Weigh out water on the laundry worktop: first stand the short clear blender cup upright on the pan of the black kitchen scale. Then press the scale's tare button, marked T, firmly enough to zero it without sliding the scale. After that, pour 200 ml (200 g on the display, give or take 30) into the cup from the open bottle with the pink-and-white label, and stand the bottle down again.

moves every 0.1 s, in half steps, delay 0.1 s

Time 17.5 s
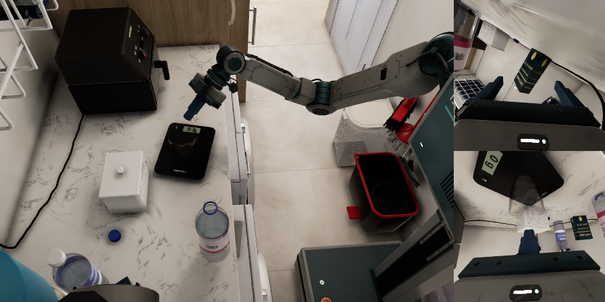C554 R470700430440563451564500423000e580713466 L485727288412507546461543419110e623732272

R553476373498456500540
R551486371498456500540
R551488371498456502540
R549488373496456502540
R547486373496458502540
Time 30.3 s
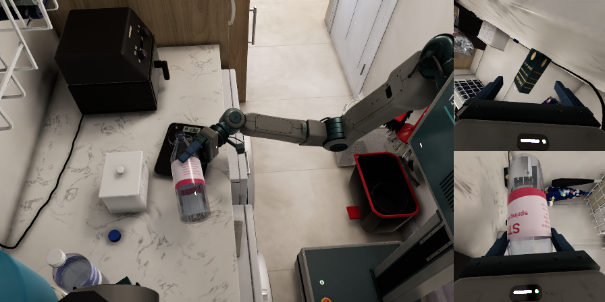C554 R469710393437505423501400493083e592729440 L484727288412507546461543419110e623733272

hold
hold
hold
hold
hold
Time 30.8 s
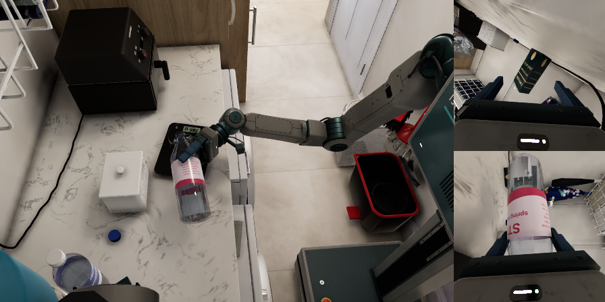C554 R469710393437505423501400493083e592729440 L484727288412507546461543419110e623733272

hold
hold
hold
hold
hold
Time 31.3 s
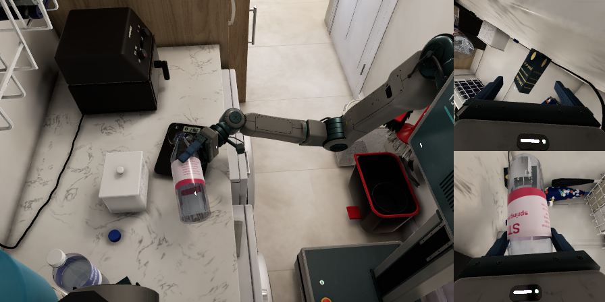C554 R469710393437505423501400493083e592729440 L485727288412507546461543419110e623733272

hold
R504500500504500502500
R504508500512500505500
R504516502522500507500
R504518502530500508500
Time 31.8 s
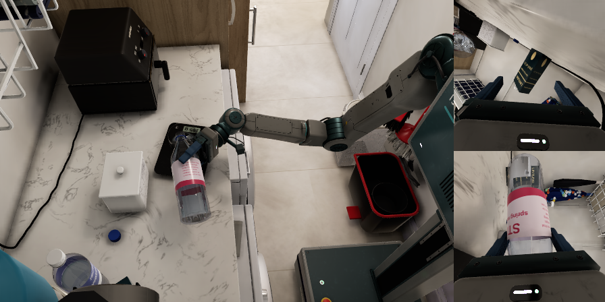C554 R469711393437507423502401489083e592729440 L485727288412507546461543419110e623733272

R508512495534496508500
R513502483533490510500
R521488461531482512500
R528478444527474512500
R534472436525470512500
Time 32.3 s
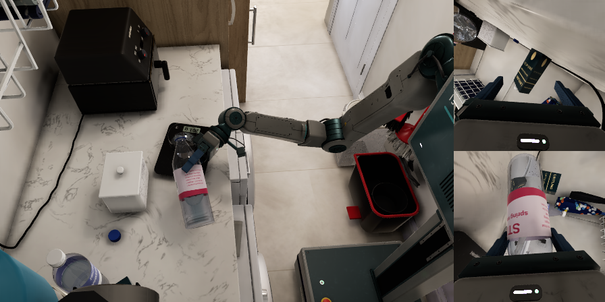C554 R470715391439524424511408462083e590729438 L485727288412507546461543419110e623733272

R534470438523468512500
R534468444523468514500
R533472450523468516500
R533472456521468517500
R535474458521466517500
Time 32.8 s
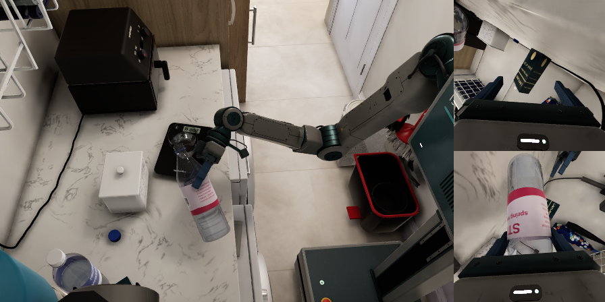C554 R477710377456537418531421447083e584727429 L485727288412507546461543419110e623733272

R533472460521466519500
R533472460521468519500
R531472460519468521500
R531472460517468521500
R529474462516468523500
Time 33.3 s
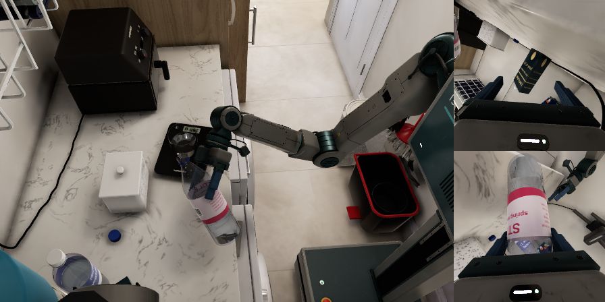C554 R484706368471547417557439445083e579724421 L485727288412507546461543419110e623733272

R529474462516468525500
R527476462514468525500
R525478462514468527500
R521480461512468527500
R517482463512468527500
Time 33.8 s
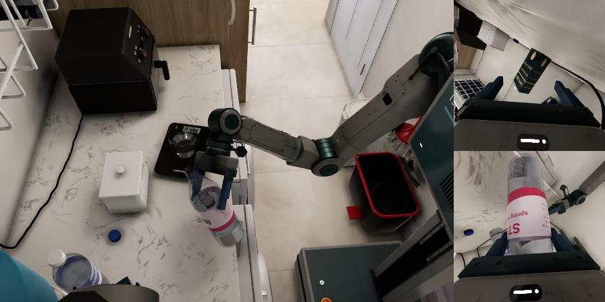C554 R489702359481554418580460455083e576721411 L485727288412507546461543419110e623733272

R515484463510468527500
R511484463508468529500
R511484461508468529500
R509488462506468528500
R508494464506470526500
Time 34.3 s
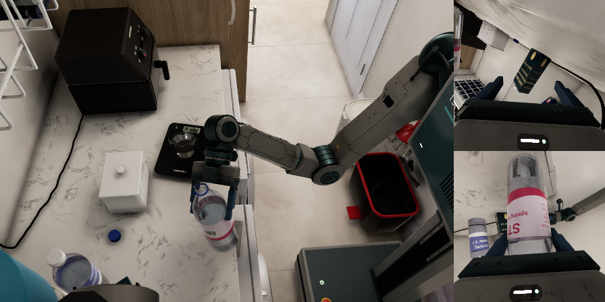C554 R491700351489559420595483474083e573717401 L485727288412507546461544419110e623733272

R508504470502474524500
R507516480501484516500
R504528494
R504526502
R504520504
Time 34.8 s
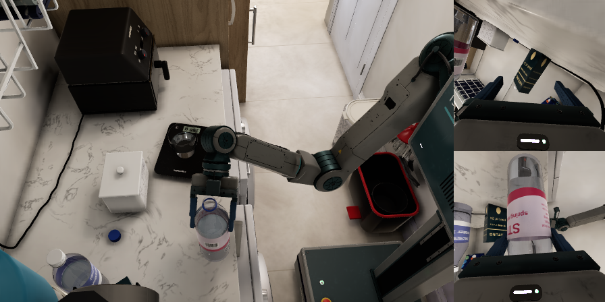C554 R492703344493559420600499490083e574716396 L485727288412507546461544419110e623733272

hold
R504500502500500500500
hold
hold
hold
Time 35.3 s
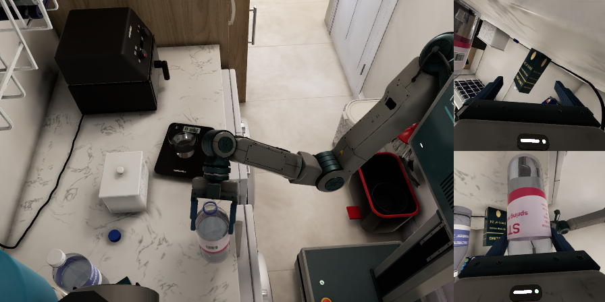C554 R492706344493560420600500490083e575717396 L485727288412507546461543419110e623732272

hold
R504498502500500502527
hold
hold
R502498502500500500500
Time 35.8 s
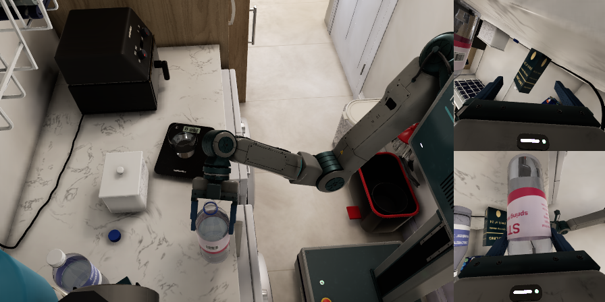C554 R492706344492560420600500490083e576717396 L485727288412507546461543419110e623732272

hold
hold
R504496506
R505486516
R506476530
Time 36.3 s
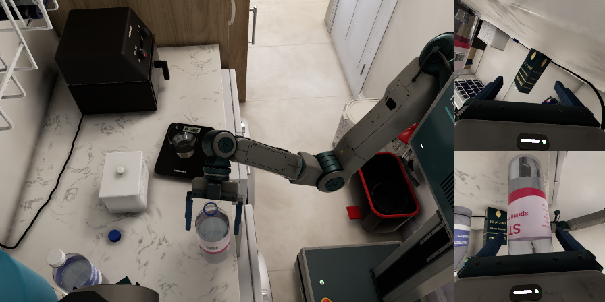C554 R492706344492560420600500490110e576717396 L485727288412507546461543419110e623732272

R507460551
R507450569
R509440579
R510438583
R511440577
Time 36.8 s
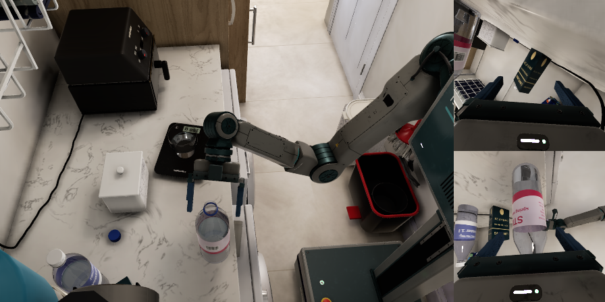C554 R493698355492560420600500490110e572717405 L485727288412507546461543419110e623732272

R510448567
R509462549
R506472532
hold
R504492506
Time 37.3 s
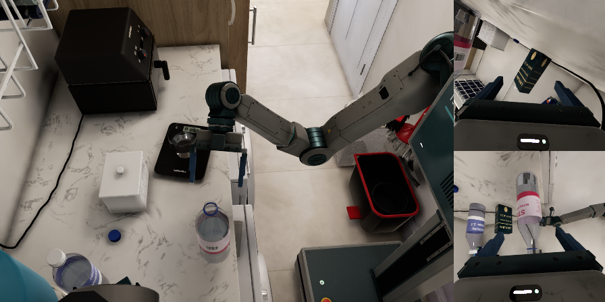C554 R495688368492560420600500490110e567715418 L485727288412507546461543419110e623732272

hold
hold
hold
R502498502
R500500504
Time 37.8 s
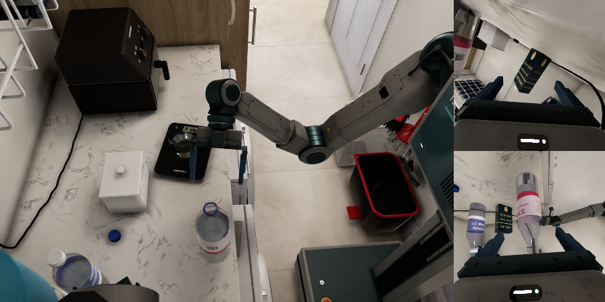C554 R495688369492560420600500490110e567714419 L485727288412507546461543419110e623732272

hold
hold
hold
hold
hold
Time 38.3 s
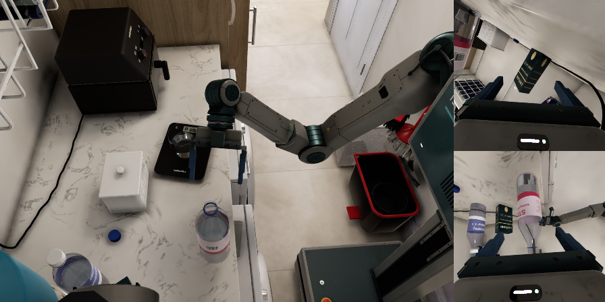C554 R494688369492560420600500490110e566714419 L485727288412507546461543419110e623732272

hold
hold
hold
hold
hold
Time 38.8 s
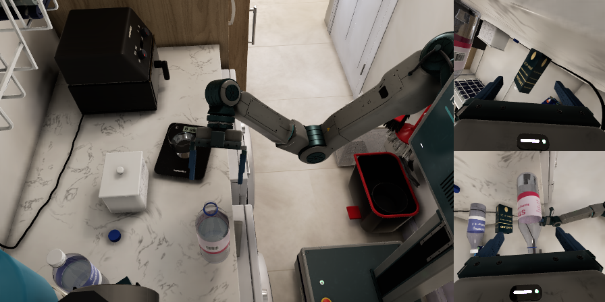C554 R494688369492560420600500490110e566714419 L485727288412507546461543419110e623732272

hold
hold
hold
hold
hold
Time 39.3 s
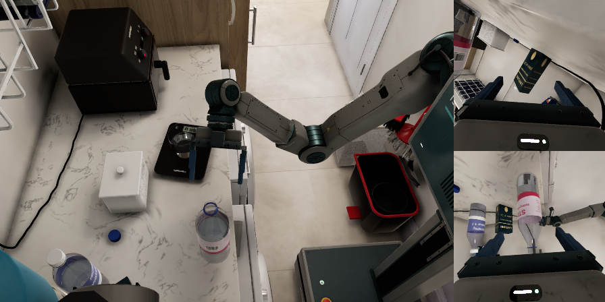C554 R494688369492560420600500490110e566714419 L485727288412507546461543419110e623732272

hold
hold
hold
hold
hold
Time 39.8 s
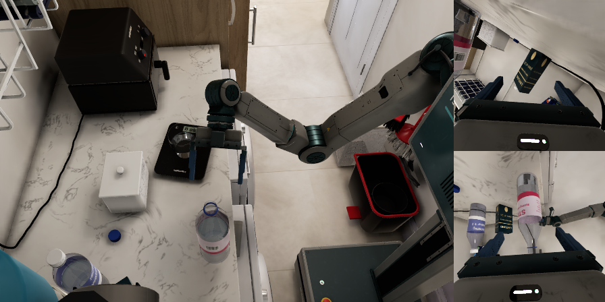C554 R494688369492560420600500490110e566714419 L485727288412507546461543419110e623732272

done
